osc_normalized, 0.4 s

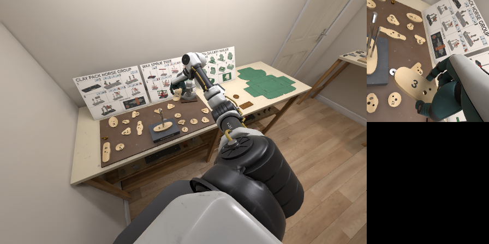R 513 -482 222, -1 0 -100, 80 60 -1, 25, tips 16 21 124, 15 77 125, 6 45 63, -10 43 56, -22 42 51. Base. Head -45 50. Camera 45 -62 694, 45 -45 -77, -71 -71 0

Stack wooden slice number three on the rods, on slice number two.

[0.181, 0.066, 0.069, -0.003, -0.007, -0.396, 0.80, 0.000, 0.000, 0.000, 0.000, 0.000, 0.000, 0.000, 0.000, 0.000, 0.000, 0.000, 0.000, 0.000, 0.000, 0.000, 0.000, 0.000, 0.000, 0.000, 0.000]
